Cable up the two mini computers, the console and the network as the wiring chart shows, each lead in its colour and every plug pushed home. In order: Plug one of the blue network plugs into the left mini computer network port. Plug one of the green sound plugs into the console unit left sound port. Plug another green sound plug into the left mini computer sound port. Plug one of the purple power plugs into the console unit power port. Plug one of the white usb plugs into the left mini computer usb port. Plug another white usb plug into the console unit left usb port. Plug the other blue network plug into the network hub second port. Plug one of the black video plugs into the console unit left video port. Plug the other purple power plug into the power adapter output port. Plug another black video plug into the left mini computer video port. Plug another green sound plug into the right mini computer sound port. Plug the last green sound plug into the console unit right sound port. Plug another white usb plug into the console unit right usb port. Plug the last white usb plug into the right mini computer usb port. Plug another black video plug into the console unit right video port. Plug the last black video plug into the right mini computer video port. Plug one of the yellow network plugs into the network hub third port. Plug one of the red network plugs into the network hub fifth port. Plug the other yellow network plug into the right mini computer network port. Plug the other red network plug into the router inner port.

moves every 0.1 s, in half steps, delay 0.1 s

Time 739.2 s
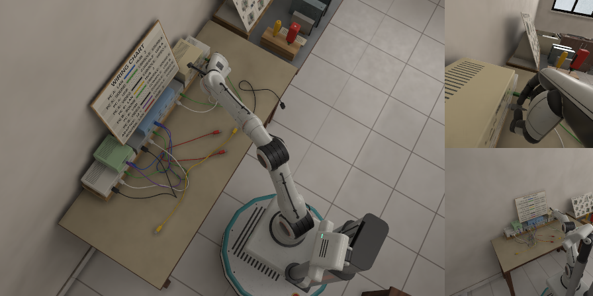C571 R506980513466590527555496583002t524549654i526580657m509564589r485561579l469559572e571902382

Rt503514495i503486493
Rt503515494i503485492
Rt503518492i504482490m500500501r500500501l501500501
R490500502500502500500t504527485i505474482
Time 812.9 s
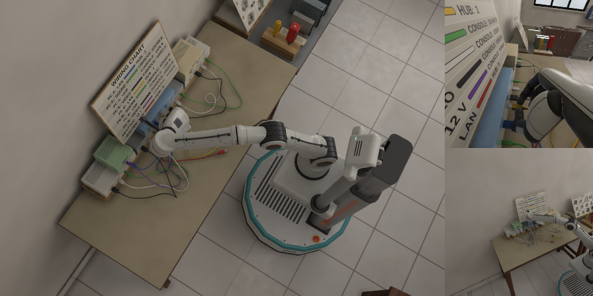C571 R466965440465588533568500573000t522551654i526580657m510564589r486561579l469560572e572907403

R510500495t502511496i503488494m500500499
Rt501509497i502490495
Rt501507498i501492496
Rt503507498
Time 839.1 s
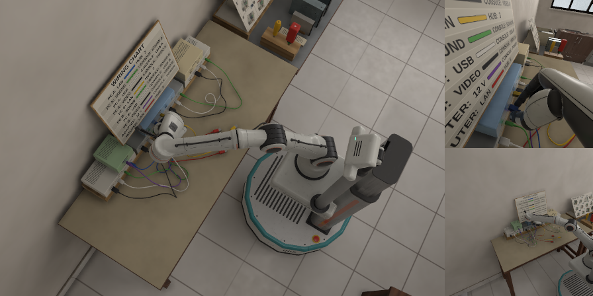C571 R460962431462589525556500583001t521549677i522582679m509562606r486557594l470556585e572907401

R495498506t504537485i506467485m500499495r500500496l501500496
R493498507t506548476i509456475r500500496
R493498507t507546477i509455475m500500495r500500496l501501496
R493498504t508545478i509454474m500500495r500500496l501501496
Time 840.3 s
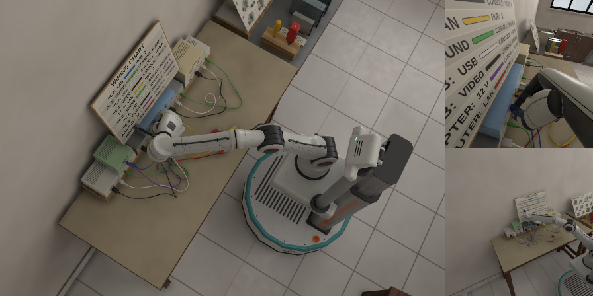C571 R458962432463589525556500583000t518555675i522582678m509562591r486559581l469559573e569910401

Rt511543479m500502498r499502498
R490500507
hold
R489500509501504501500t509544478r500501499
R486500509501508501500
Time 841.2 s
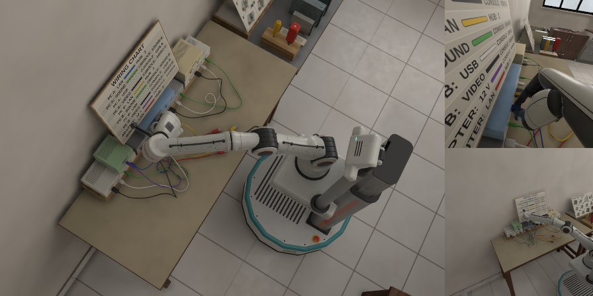C571 R457961432465589528563500578000t515557674i522583678m509564589r486561579l469559572e565916400

R490502510500500500500
hold
R492502509501500501500
hold
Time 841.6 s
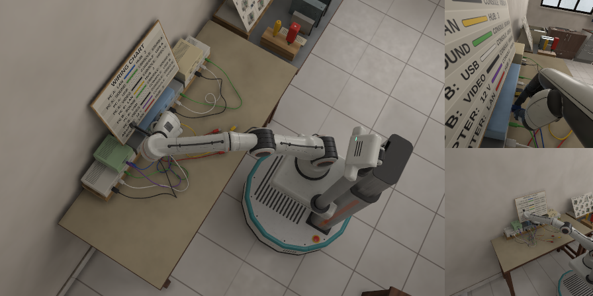C571 R457961432466590528564500577000t514557674i522584679m509564589r486561579l469559572e563919400

hold
R493500510501498499500
R492500512498496496500
R491500513499494499500
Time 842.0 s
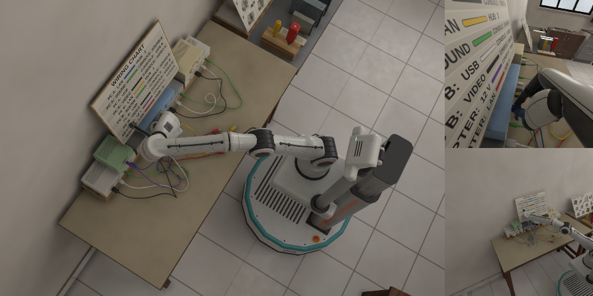C571 R457961432467590528564500577000t514557674i522584679m509564589r486561579l469559572e562920400

R491500513503492503500
R493502510506492505500
R493504510506498508500
R490504510506502508500
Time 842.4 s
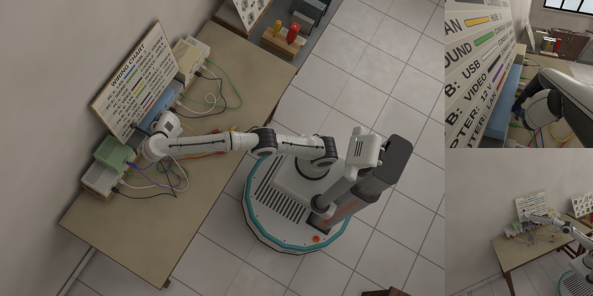C571 R457961432464589528562500579000t513557674i522584679m509564589r486561579l469559572e564917400

R489502509504506504500
R488502510501508501500
R486502512499506499500
R486500512497502494500
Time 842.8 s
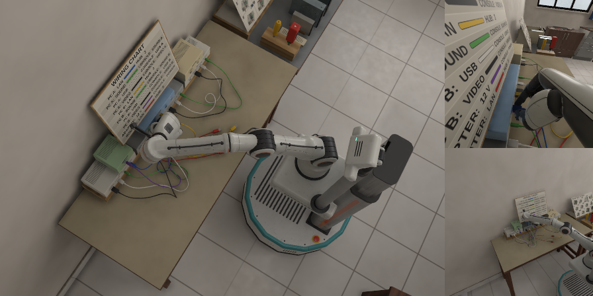C571 R456961432464588531567500575000t512558673i522584679m509564589r486561579l469559572e563919400

R489500512496498493500
R491500513496494496500
R491500513499492499500
R492502512501492501500
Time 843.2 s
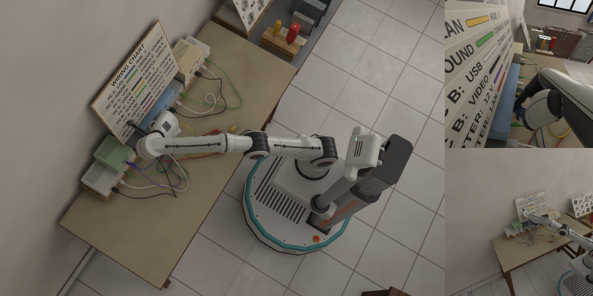C571 R456961433468591528566500575000t511559673i522584679m509564589r486561579l469559572e558927400

R493502510504494504500
R493502510504496504500
hold
hold
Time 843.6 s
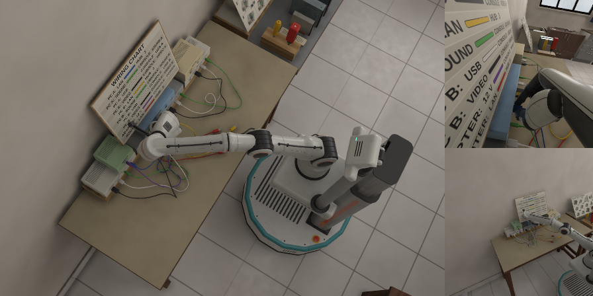C571 R456961433466590529565500576000t511559673i522584679m509564589r486561579l469559572e561922400

R502502504501498501500t512531487i507462483
R500502506t504511497i502486496
Rt499500500i500501500
Rt500499500i500502500
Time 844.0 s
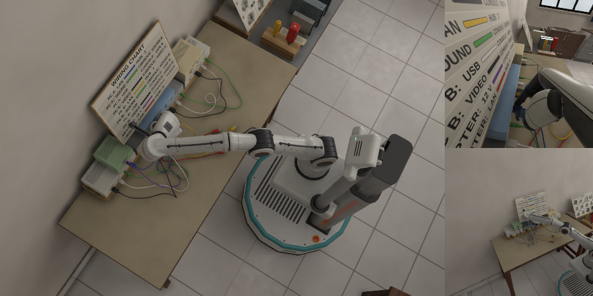C571 R456961433466589529565500576000t510557674i522585679m509564589r486561579l469559572e562920400

R502502504i500502500
R508496500t501499499i499502499
R521472492t503494500i499505500m500499502r500499502l500499502
R533448485t507492501i499503500m500501505r500496504
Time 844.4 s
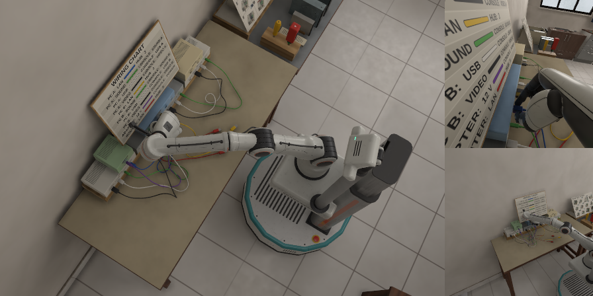C571 R457961433466589529564500577001t510554674i522587678m509564589r486561579l469559572e563919400

R556440476t510492502i500500499m500498509r500498508l501497507
R577450473500504500500t507496502i500498500m500499505r500499506l501499504
R597468484500512500500i500498500m500497507r500500504l502497505
R608484499501518499500t501500501m500498506r500500503l501498504
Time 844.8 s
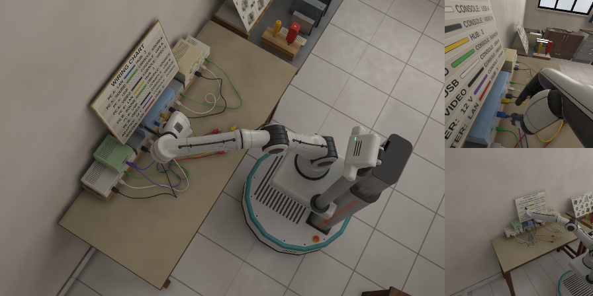C571 R470950428465589530565501576009t520545676i522589678m509562597r486558587l469557578e573906399

R609494509500520497500r500500503
R608496511500520497500t501500500m499500503r500500503l500500502
R608498514500522497500m499501502r500500503l500501502
R604498512500522497500r500500503
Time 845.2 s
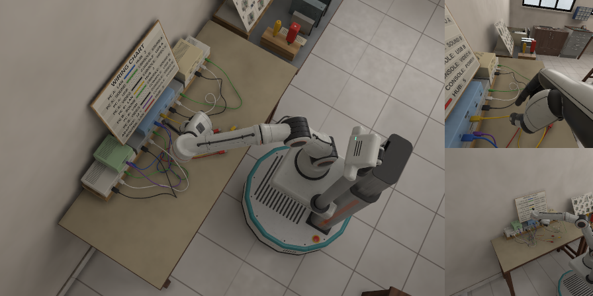C571 R493948430468588535575501567007t521545677i522588678m509560603r486558591l470555582e591891401

R585498511498518496500m500502502l501501502
R568498509500514494500
R538500506501510496500m500501501
hold
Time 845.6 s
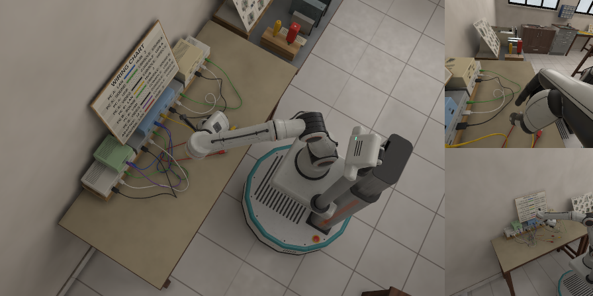C571 R510948432472588538581501558008t521545676i522588678m509562605r486558594l470556585e604885404

hold
hold
hold
hold
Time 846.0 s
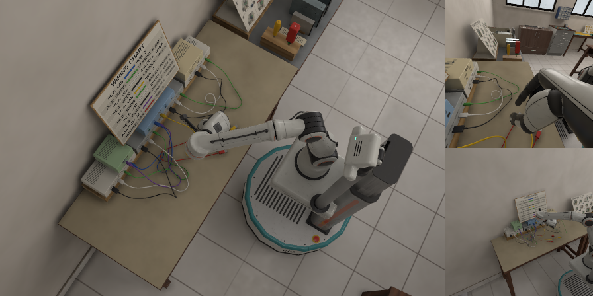C571 R510948432474589538582500557008t521545676i522588678m509562605r486558594l470556585e604885404

Rt500498501i499503501
Rt500486503i499518503
Rt500465503i499539502
Rt500452500i499550498
Rt501456496i501539495
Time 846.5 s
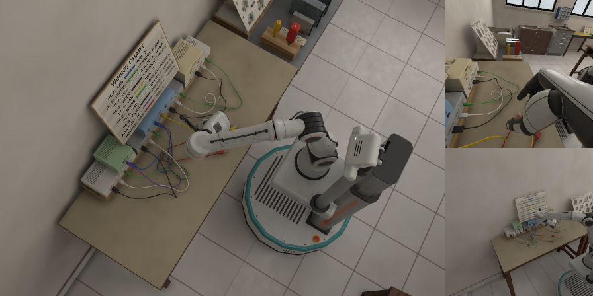C571 R510948432474589538582499557049t521520680i521619682m509562606r486558594l470556585e603885404

Rt500474495
Rt500489497
hold
Ri500501500
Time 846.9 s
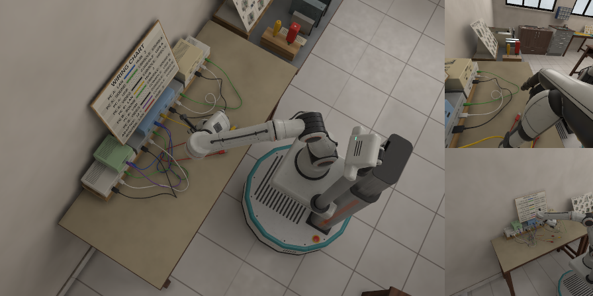C571 R510948432474589539582499557100t521484675i522648676m509562606r486558594l470556585e603885404

hold
B500505500
B501513500
B503522500
B504530500
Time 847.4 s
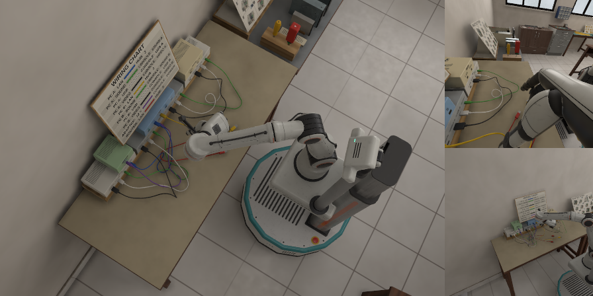C571 R508948429474589538582500557099t521484675i522647677m509562606r486558594l470556585e602885402

B504538500
B505545501
B506553501
B507559500
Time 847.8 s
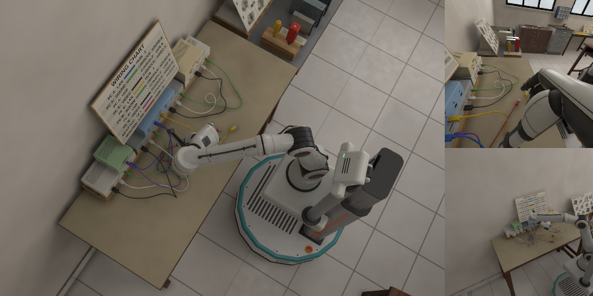C571 R497948415474589538582500557099t521484675i522647677m509562606r486558594l470556585e592885389

B507562500
B507564501
B507568501
B508569500
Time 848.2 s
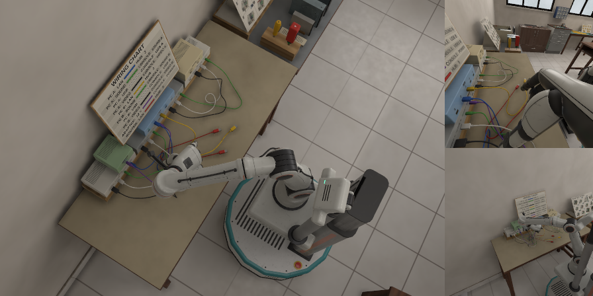C571 R480948393474589538582500557099t521484675i522647677m509562606r486558594l470556585e576885368

B508569500
B508567500
B507564500
B507561501
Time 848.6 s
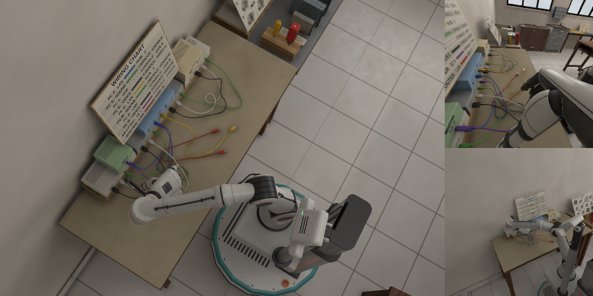C571 R461948369474589538582499557099t521484675i522647677m509562606r486558594l470556585e557885344

B506555501
B506550500
B505543500
B504536500
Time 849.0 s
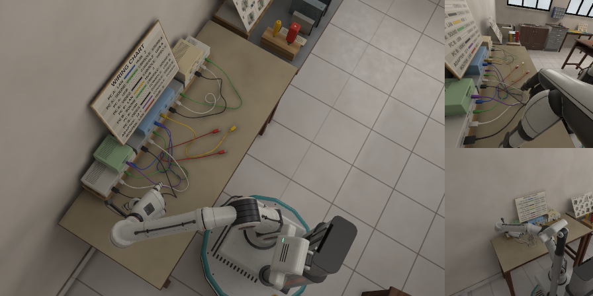C571 R447948350474589539582499557099t521484675i522646677m509562606r486558594l470556585e542885324

B503529500
B502519500
B501510500
hold
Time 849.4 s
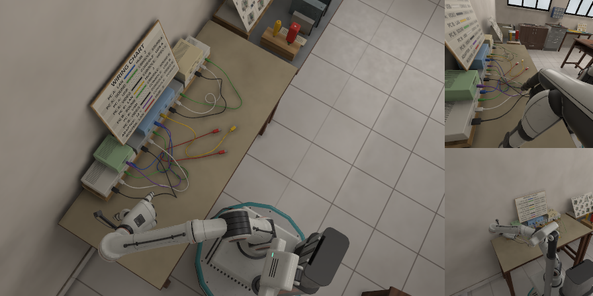C571 R440948341474589539582499557099t521484675i522646677m509562606r486558594l470556585e534885314

hold
hold
hold
R525500515500508500500t500503501i499497501
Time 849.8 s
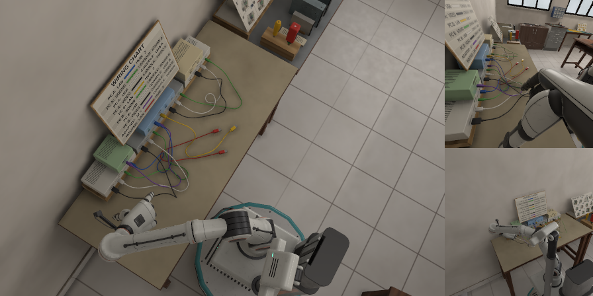C571 R440948341474589538582499557099t521484675i522646677m509562606r486558594l470556585e534885313

R548502534500516500500t500508501i499491501
R561504543500520500500t500511501i500488501
R562504542499522499500t500512500i500491499
R564504543499524499500t500512500i500495498
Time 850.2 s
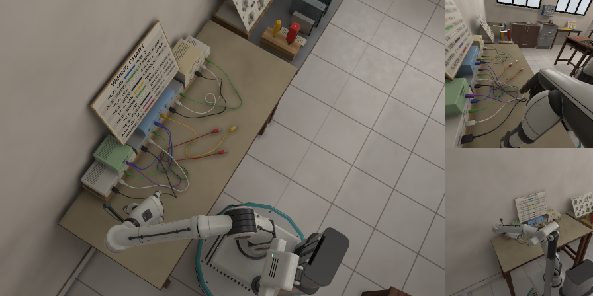C571 R450949348478589541588500548082t521495677i521633680m509562606r486558594l470556585e538883315

R565504545500524500500t500512500i500494499
R565506545500524500500t500513500i500489500
R565506545500524497500t500512500i500487500
R564504546500524497500t500511500i500488500
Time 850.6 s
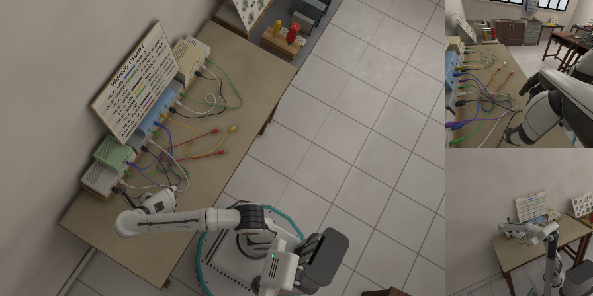C571 R464950358485589544595501532060t521511677i521623678m509562606r486558594l470556585e546881318

R562504545499524499500t500509497i500488491
R565506545499524499500t500509491i501488485
R565506545500524497500t501510484i502488481
R562506545500526497500t500506488i502490488
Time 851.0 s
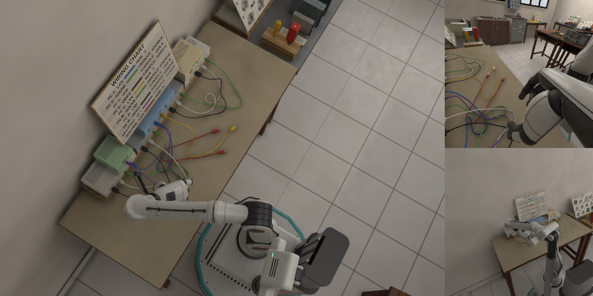C571 R478952367492589545599501515037t522525670i522605665m509562606r486558594l470556585e552880320

R561506549501526499500t501504490i502490494
R557510553500526500500t502507493
R551514556500528500500t502512495i501495500
R543516557500528500500i500496500
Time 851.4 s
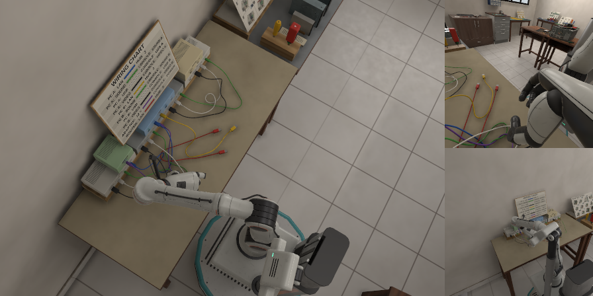C571 R491954378500589545600501496023t524534656i524593656m509562605r486558594l470556585e556879321

R537518560501528499500t501506499
R534520560500528500500
R532522560501528501500
R532520560501528501500t499498500
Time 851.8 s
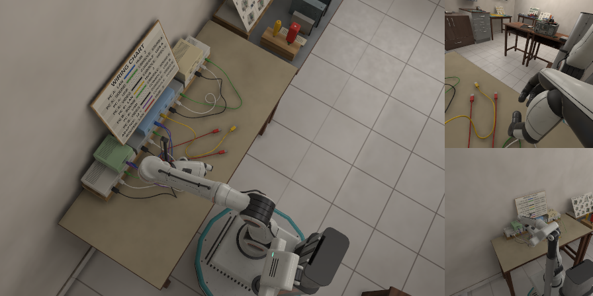C571 R499958391510590544597502475013t525542655i525591656m509562605r486558594l470556585e553880325

R532520560501528501500t500501498i501495498m500500499r500500499l500500499
R532518560501526501500t500499500i500499500m500500501r500499500l500499500
R532520560501526501500t500503499i500498499m499500500l500500499
R532520560501526501500t500501501i500502501m500500501l500500501
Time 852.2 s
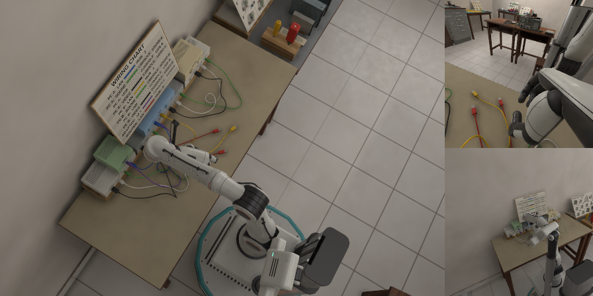C571 R506963404518589541589503455012t524542654i525589656m509562605r486557593l470555584e547882332

R532520560503526500500
R532520560504528501500
R530522558503528503500
R526524557503526503500
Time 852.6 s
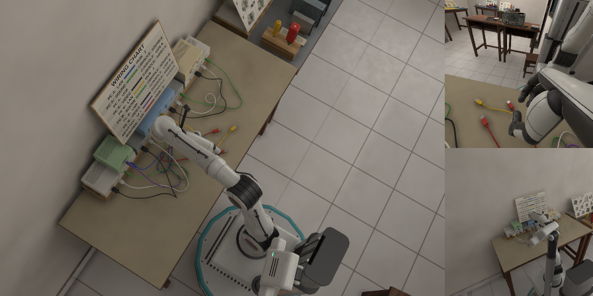C571 R513968417526589537578504437012t524543654i525590656m509562606r486557594l470555585e542885341

R519528556501526501500
R510534551501526501500
R504540548504526501500
R499544545504526501500
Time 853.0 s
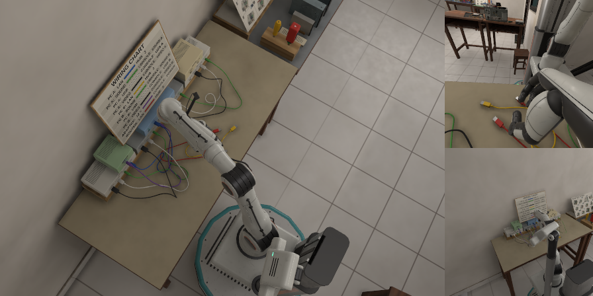C571 R517975429532589531562505422012t524543654i525590656m509562606r486557594l470555585e538891354

R494546541503524503500
R495548531503522503500
R496544521501520501500
R499526510501510501500
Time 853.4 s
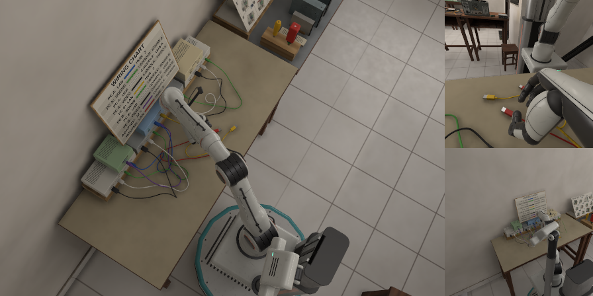C571 R517986437538589526546506411012t524543654i525590656m509562606r486557594l470555585e533900366

hold
hold
hold
hold
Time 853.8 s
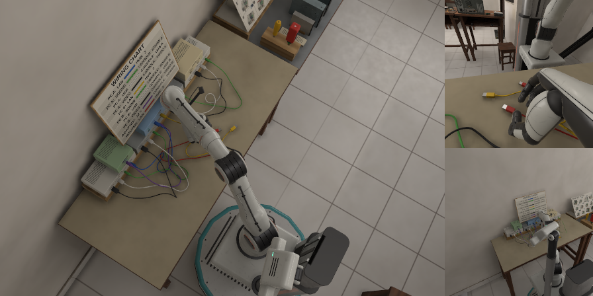C571 R516988437538589525544507410012t524543654i525590656m509562606r486557594l470555585e532903369

hold
R500498497
R498500496
hold
hold
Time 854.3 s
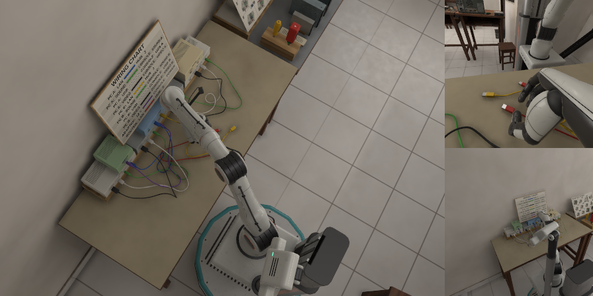C571 R516988437538589525544507410012t524543654i525590656m509562606r486557594l470555585e532903369

hold
R514510505500514500500
R524524512499526499500
R524536512499522499500
R513536504500512500500
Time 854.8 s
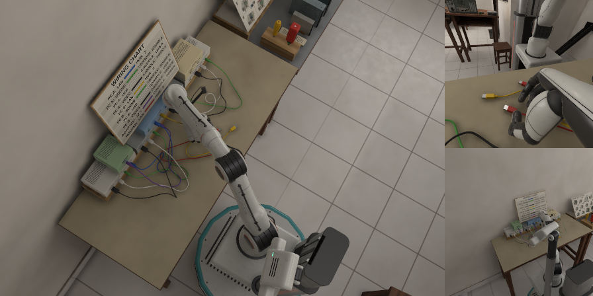C571 R518991438541589521535506407012t524543654i525590656m509562606r486557594l470555585e532905372

R506520500
hold
Ri499500500
R501500499i499500500
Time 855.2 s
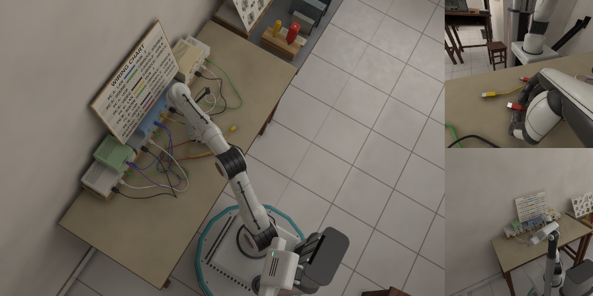C571 R520996439542589519530506405012t524543654i525590656m509562606r486557594l470555585e532907374

hold
Rt500503500i500498500
Rt500505500i501496500
hold
R500500500t500503500i500496500
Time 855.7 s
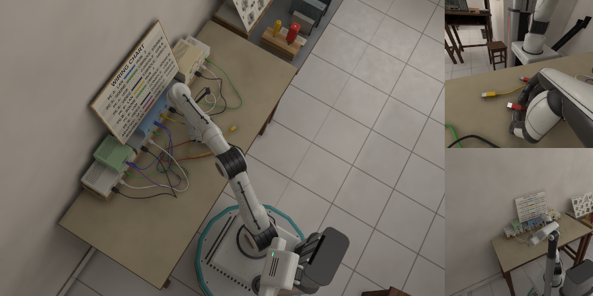C571 R520996439542589519530506405007t525547655i525588656m509562606r486557594l470555585e532907374

Rt500502500i500496500
R501500499t500502500i500496501
Rt500503500i500496501
Rt500503500i500496500
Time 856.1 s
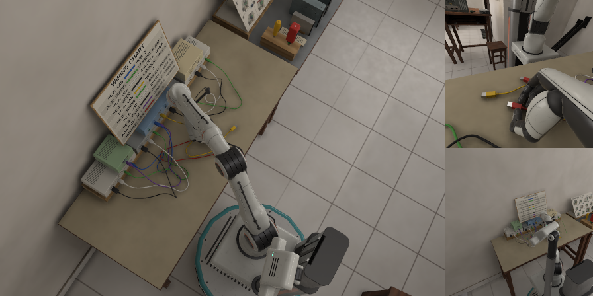C571 R520996439542589519530506405002t525549655i526584657m509562606r486557594l470555585e532907374

Rt500499500i500499500
Rt500502498i500497498m500500499r500501499l501500499
Rt500506497i501494497m500500495r500500496l501500496
Rt501509496i502492496r500500496
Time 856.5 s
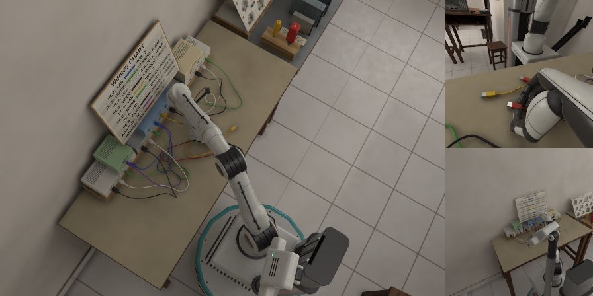C571 R520996439542589519530506405001t524550654i526582656m509562605r486557593l470555584e532907374

Rm500500495r500500496l501501496
Rt501506498i501493498m500500495r500500496l501501496
Rt500503499i500496499r500500496
Rm500500496r500501496l500501497
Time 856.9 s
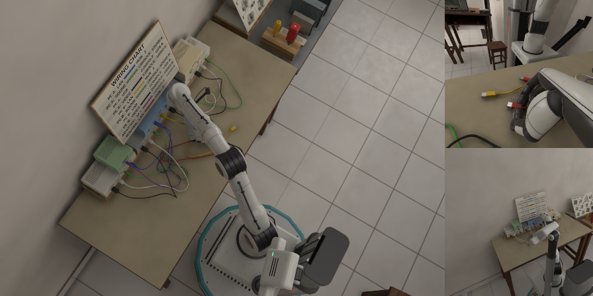C571 R520996439542589519530506405000t525551654i526581656m509562597r486557587l470556579e532907374

Rm500500496r500501496l500501497
Rt501505498i501495498m500500496r499501496l500501497
Rt501506498i501494497m500500496r499501497l500501497
Rt501507497i501493496m500501497r499501497
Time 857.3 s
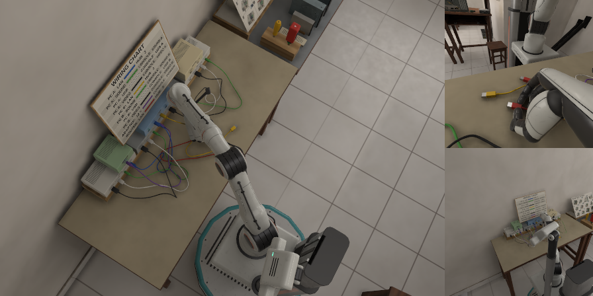C571 R520996439542589519530506405000t524551654i526581656m509562592r486558582l470558575e532907374

Rt501508497i501492496r500502498l500501498
R501496499t501509496i502491496m500502499r500502499
R499478499500496500500t502513495i503488494r500502499
R497456500500490500500t501511495i502489494m500501499r499502499
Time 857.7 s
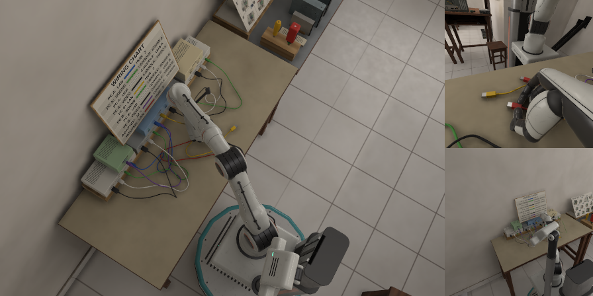C571 R520995439542589519531506405000t525551654i526581656m509564590r486560580l469559573e532907374

R493446502500478500500t501510496i501490495
R489452503500468500500t501511495i501488494
R486458503501464499500t502513494i503487493
R487462502500464497500t502514494i503486493
